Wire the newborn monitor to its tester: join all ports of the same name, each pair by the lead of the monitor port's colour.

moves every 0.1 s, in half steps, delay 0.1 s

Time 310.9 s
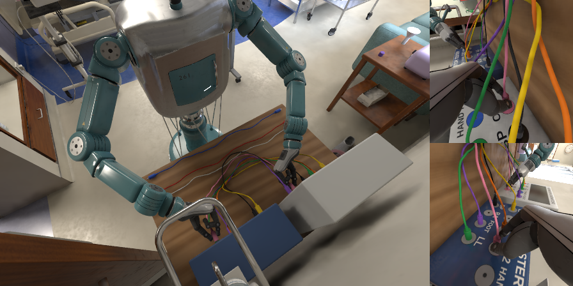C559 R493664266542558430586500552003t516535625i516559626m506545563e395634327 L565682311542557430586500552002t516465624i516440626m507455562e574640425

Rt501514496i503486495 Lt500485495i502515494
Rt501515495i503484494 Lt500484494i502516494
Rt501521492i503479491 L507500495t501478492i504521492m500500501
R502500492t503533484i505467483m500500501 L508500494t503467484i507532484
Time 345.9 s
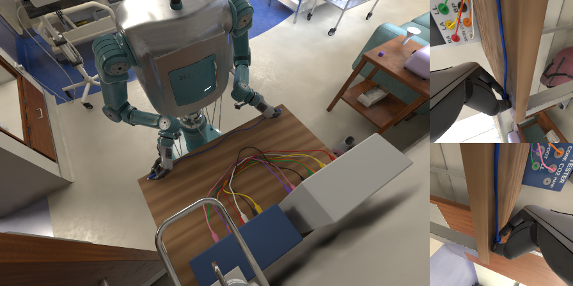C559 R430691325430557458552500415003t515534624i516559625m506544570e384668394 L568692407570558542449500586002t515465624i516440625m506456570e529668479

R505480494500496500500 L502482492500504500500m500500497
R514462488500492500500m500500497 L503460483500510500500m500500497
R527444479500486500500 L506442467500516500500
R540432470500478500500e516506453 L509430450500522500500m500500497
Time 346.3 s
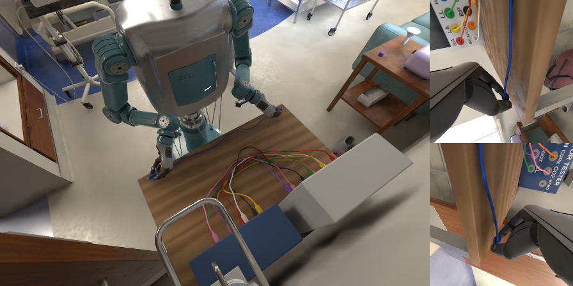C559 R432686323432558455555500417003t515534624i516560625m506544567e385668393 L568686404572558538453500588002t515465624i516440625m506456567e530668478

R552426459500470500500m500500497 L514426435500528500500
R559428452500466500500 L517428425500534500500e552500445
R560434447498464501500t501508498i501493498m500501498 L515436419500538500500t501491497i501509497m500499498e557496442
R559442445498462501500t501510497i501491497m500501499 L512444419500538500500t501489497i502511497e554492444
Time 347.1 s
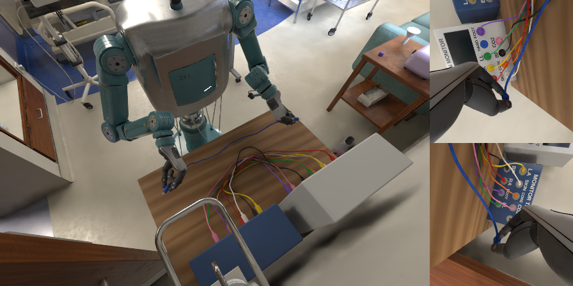C559 R455661302462557427589500454003t515535624i516559625m506545563e392667367 L572661371582558499502499600002t515464624i516440625m506455563e548667457

R534482450500460500500 L488480426498540501500
R531486450502460499500 L486484427500540500500
R528488452502460499500t502515495 L486488427500540500500
R525490451500460500500 L485490428498540501500
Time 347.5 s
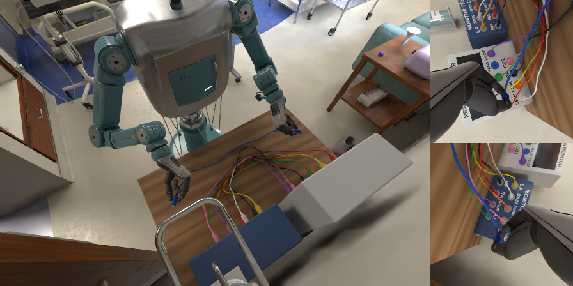C559 R463657291485557419598501482002t515535624i517559625m506545563e387659355 L569657355578558476530499595002t515464624i516440625m506455563e555663449

R525494451500460500500 L483494429498540501500
R525494451502460499500 L482496428500540500500
R523496453502460499500 L483496429500540500500
R522500451500460500500 L483498429498540501500
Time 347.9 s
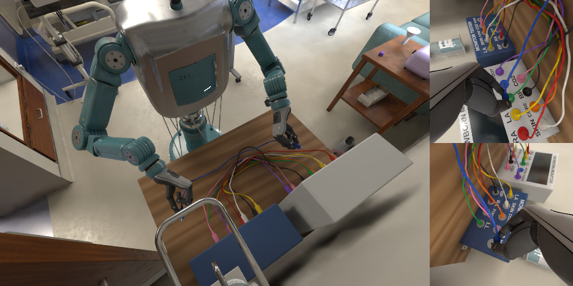C559 R469656282505557418600501507002t515535624i517559625m506545563e381649345 L566656340570558457553499585002t515464624i516440625m506455563e562658442

R522504451500460500500 L485504428498540501500
R522506451502460499500 L487508431500540500500
R520516455502464499500 L493516440500536500500
R519524460500470500500 L498526451500530500500
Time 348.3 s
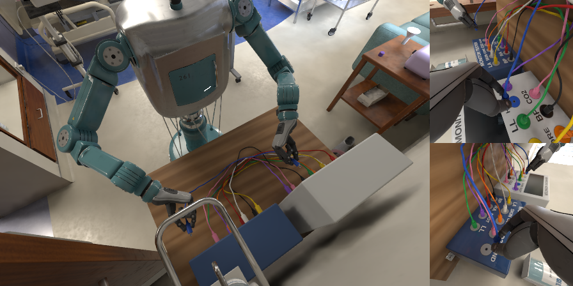C559 R475656270531557424592501538002t515535624i517559625m506545563e380638336 L562656323552557437577500564002t515464624i516440625m506455563e567651434

R518534470500478500500t502510497i500490497 L507536464500522500500
R516536477499486498500t502506498i499494498 L511538473501514502500
R512528482500492500500 L513530479t502487496i502513496
R510516483500496500500 L510516483500504500500t501492498i500508498m500500499
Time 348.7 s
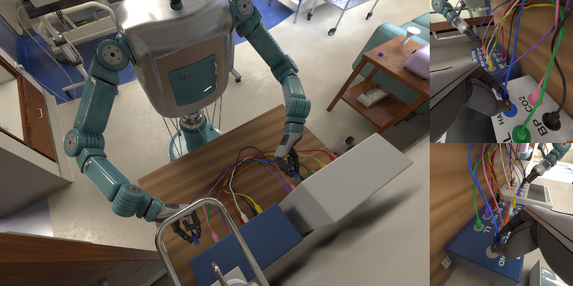C559 R478663265541557429587500550003t515535624i516560625m506545563e386638332 L562663316543558431585500553002t515464624i516440625m506455563e570647429

L506506491t501493498i500507498
Lt501493498
hold
R500500500
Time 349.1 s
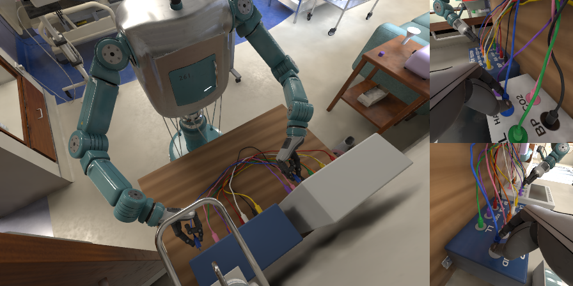C559 R480664262542557430586500552003t516535624i516560625m506545563e390639332 L564665313542558430586500551003t515465624i515440625m507455562e570646428

hold
R502500499
R502502496 L502500499498498501500
R504504495
R504504495 L502500496
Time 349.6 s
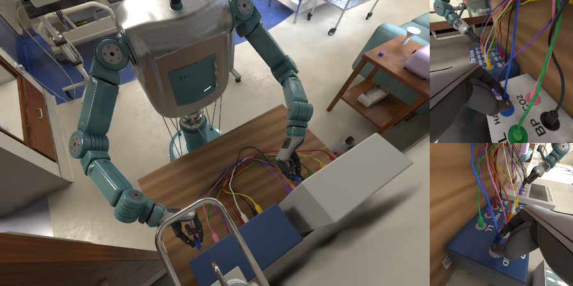C559 R480665262542557430586500552003t516535624i516560625m506545563e390639332 L564665313542557430586500552003t515465624i515440625m507455562e570647428

R504502495 L503500493
R505500494 L504500492
R504500492 L504500492
R504498492t500506498 L505500494
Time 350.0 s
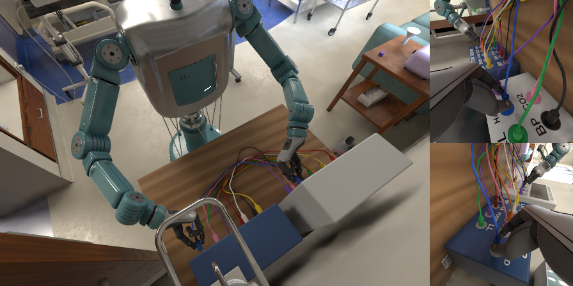C559 R481665261542557430586500552003t516535624i516560625m506545563e392639331 L565665312542557430585501552003t515465624i516440625m507455562e569646427

R504496492 L505498494
R503496491500500500500t499507498i501492498 L507496493
R502498489t500509498i502491498 L507498493t499492498m500500501
Rt500511497i502489497 Lt499491497i501510497
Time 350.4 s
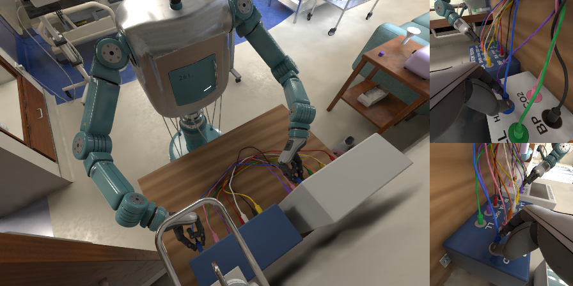C559 R482665259542557430586500552003t516535624i516560625m506545563e393639330 L565665311542558430585501552003t516465624i516440625m507455562e569646426

Rt500512497i502487496 Lt499489496i502511496
Rt501513496i502485495 Lt499487496i502513496
Rt500515495i502484494 Lt500486495i503515495
Rt502523491i504477490m500500501 L507500495t501477491i504522490
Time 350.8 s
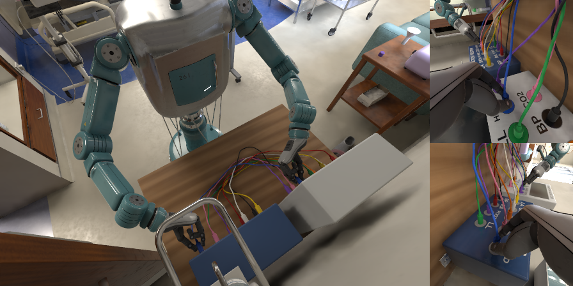C559 R482665259542557430585500552002t516535624i516560625m506545563e394639330 L566665311542558430585501552002t516464624i516440625m507455563e569645425

R502500492t504535482i507465480 L508500494t503465482i507534481m500501501
R502500489t505538479i508462477 L510500493t504461479i508538477
R501500487t505538479 L510500493t504461478m500501500
R503500486i508462477m500500499 L510500490m500499499
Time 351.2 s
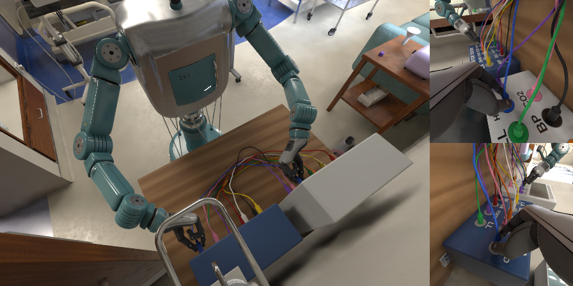C559 R482665259543558430585500552000t516537624i516559625m506545563e394639330 L566664311542558430586501552000t516464624i516441625m507456564e569645425

R503498486 L510500490
L513500491
R501500487
L512500492
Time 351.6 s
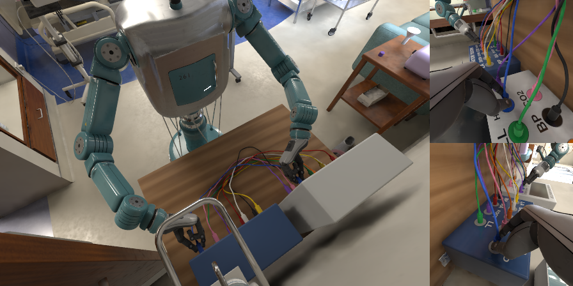C559 R482664258543558430585500552000t516537623i516559625m507545563e395639330 L566664310542558430586501551000t516463624i516441625m507455563e569645425

hold
hold
R503500486 L512500489
R503500483 L514500488
R504500481 L517500486
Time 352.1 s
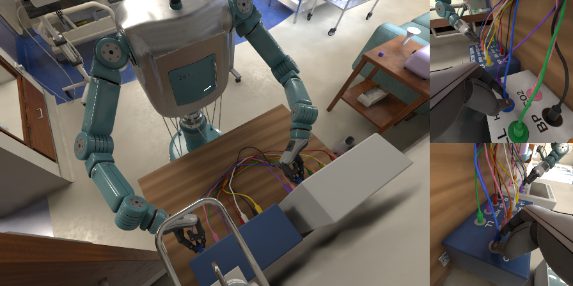C559 R482664258543558430585500552000t516537623i516559625m507545563e395639329 L566664310542558430586501551000t516463624i516441625m507455563e570645425

R504500481 L520500484
R504498478 L521498481t502462479i508538477
R505498475 L521500481t504462478i508537478
R505498475
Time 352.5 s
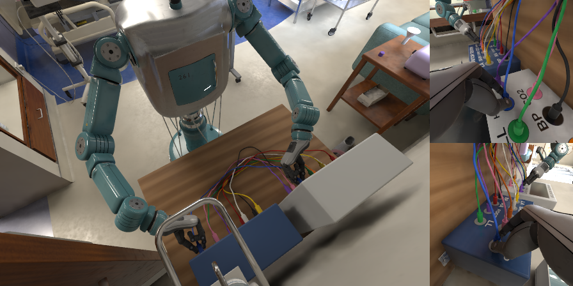C559 R482664258543558431585500553000t517537623i517560625m507545562e397638329 L567664309541558430586501551000t517463624i516441625m507455563e569644423

hold
hold
R503500483t501520492i503478491 L513500491t501479491i503521491
R502500492t499500500i500499500 L507500495t499500500i500501500
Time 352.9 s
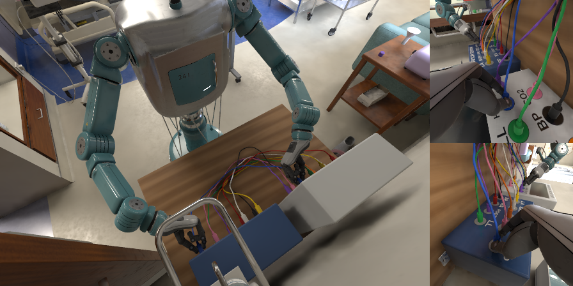C559 R482664258543558431585500553000t517537623i517560625m507545562e397638329 L567664309541558430586501551000t517463624i516441625m507455563e569644423

R501500494t500499500i500501500 L503500498t500501500i501499500
R501500497t500499500i500501500 L500500500t500501500
R500500500t500498500i500501500 L498500501t500502500i500499500
R498498504t500498500i500502500 L497498502t500502500i500498500
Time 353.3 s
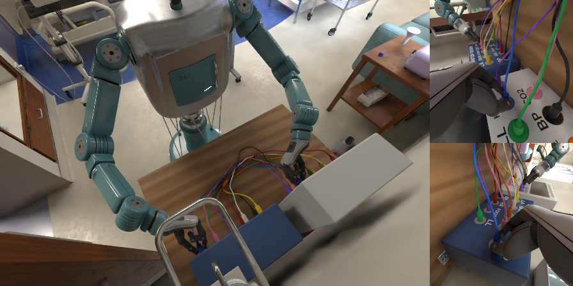C559 R482664257542557430586500552004t517535624i516562626m507545562e396639329 L567664309542557430585501552004t517465624i516438625m507455563e570645424

R496488508t499492500i499506500m500499504 L496484508t499508500i499494500m500502503
R492472513m500499506 L491466516i499494500m500501504
R486456522i499503500 L486448529t498506500i499497500m500502508
R480446531t499498501m500501505 L486440543t499502500m500501507
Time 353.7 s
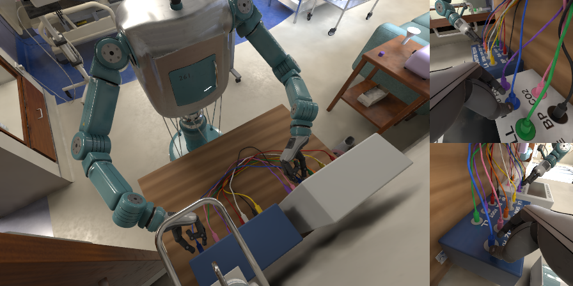C559 R481660259542557430586500552013t516528624i516568626m507544567e393638330 L566660312542557430585501552013t516472624i515432625m507456566e570644425

R473444542i500499500m500501504 L497444563i500501500m500500506
R468448553 L510450578
R466452560m500500502 L518456587m500500502
R465456558m500500502 L521460587m499500502
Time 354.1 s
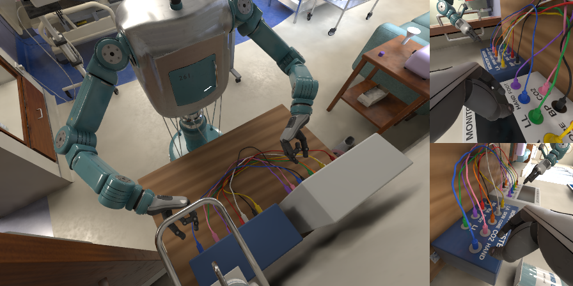C559 R475649269542557429586500551014t515527625i516567626m507545571e383633331 L566648326543557430585500552014t516473624i515433625m507456572e576642435

R470464552 L519470574
R477472540 L516476559
R483480529m500499501 L512482543
R487488521 L509488530e505492528
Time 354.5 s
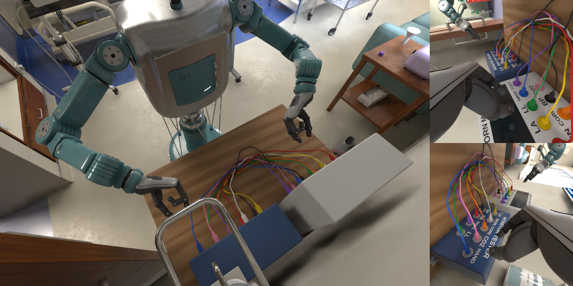C559 R470642279542557429586500551014t515527625i516567626m507545573e371627335 L569642340542557430585501552014t516473624i515433625m506457574e582637450

R493492512m500499501 L506494515
hold
hold
hold
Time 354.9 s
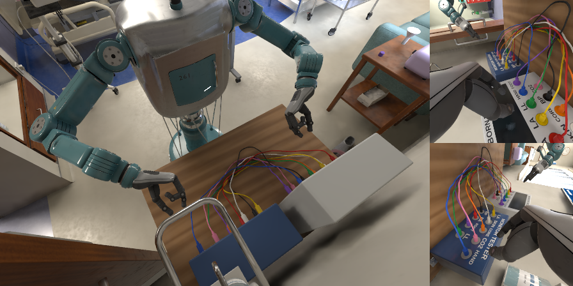C559 R468640281542557430586500552014t515527625i516567626m507543574e368625337 L570640344542557430585501552014t516473624i515433625m506457574e583636454

hold
hold
hold
hold
